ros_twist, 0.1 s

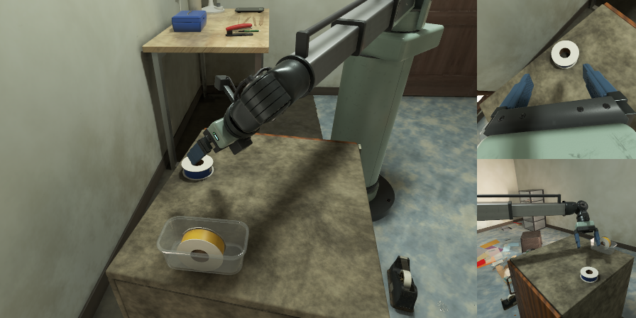R 149 -984 125, -69 -7 -72, -10 100 0, 94. Camera 640 -1311 484, -64 53 -55, 64 76 -2

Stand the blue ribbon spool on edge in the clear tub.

twist: {linear: {x: -0.096, y: 0.074, z: -0.086}, angular: {x: -0.08, y: 0.49, z: 0.48}}
gripper: {position: 0.094}
